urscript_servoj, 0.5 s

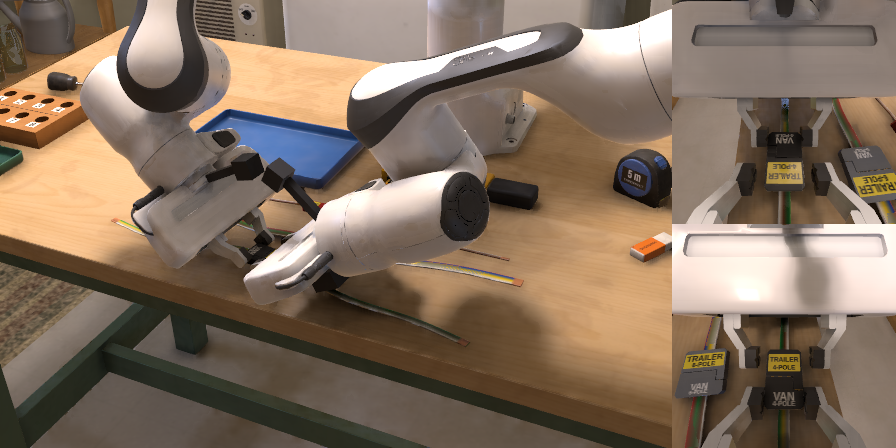R joints -56 38 35 129 33 48 37, 518 -408 40, -3 77 -64, 100 4 0, 32. L joints 34 81 44 58 47 8 74, 517 -367 41, 3 -87 -49, -100 -3 0, 48. Camera 1194 218 637, -68 -50 -53, -57 82 -4
servoj([-0.9744, 0.6598, 0.6083, 2.2490, 0.5774, 0.8387, 0.6391]) # right
rq_move(152) # right
servoj([0.6009, 1.4201, 0.7735, 1.0169, 0.8213, 0.1480, 1.2955]) # left
rq_move(102) # left

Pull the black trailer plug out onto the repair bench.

servoj([-0.9756, 0.6612, 0.6083, 2.2478, 0.5777, 0.8403, 0.6378]) # right
rq_move(254) # right
servoj([0.6228, 1.4403, 0.7642, 0.9763, 0.8141, 0.1546, 1.3076]) # left
